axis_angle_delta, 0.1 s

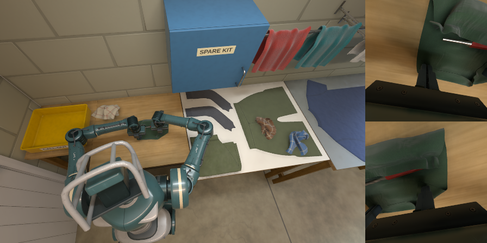R 463 -114 15, 0 1 -100, 1 -100 -1, 0. L 435 36 16, 0 1 -100, 1 -100 -1, 2. Base. Camera -56 -201 1080, 49 -6 -87, -9 -100 2

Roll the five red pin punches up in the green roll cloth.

right position: -0.1 -0.1 0.4; rotation: -0.38 -0.92 -0.07 0.1; gripper: 0.0
left position: 0.0 0.0 0.0; rotation: -0.38 -0.84 0.39 0.1; gripper: 0.0
